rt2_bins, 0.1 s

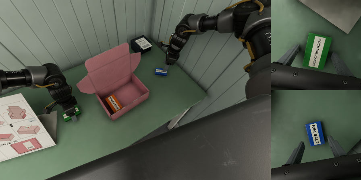R 584 -400 69, 9 15 -98, 87 -50 0, 64. L 492 213 16, -4 17 -98, 96 27 0, 88. Base. Head -20 58. Camera 114 -24 687, 50 -18 -85, -35 -94 0

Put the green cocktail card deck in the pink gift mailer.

0 128 128 128 128 128 128 108 128 128 128 128 128 128 131 128 128 128 128 128
